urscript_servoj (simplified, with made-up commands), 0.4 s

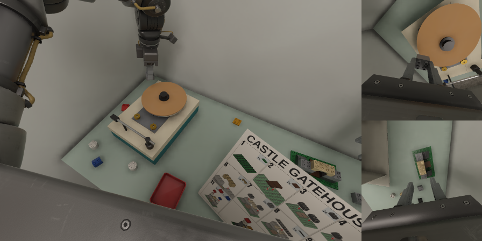R joints 127 61 -127 121 -78 13 -114, 422 -422 216, 0 0 -100, 98 -17 0, 43. L joints 111 16 -127 75 -74 26 -100, 604 255 194, -6 13 -99, -91 -42 0, 30. Torso joints 741. Base. Camera 120 16 626, 56 13 -82, 23 -97 0
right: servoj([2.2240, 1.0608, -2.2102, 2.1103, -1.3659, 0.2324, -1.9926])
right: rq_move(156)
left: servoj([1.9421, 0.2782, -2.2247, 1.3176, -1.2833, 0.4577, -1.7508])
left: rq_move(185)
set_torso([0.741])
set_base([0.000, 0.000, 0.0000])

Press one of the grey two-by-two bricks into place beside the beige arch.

right: servoj([2.2229, 1.0622, -2.2105, 2.1107, -1.3651, 0.2306, -1.9932])
left: servoj([1.9403, 0.1234, -2.1461, 1.3844, -1.2712, 0.4422, -1.7289])
left: rq_move(255)
set_base([0.000, 0.000, -0.0002])
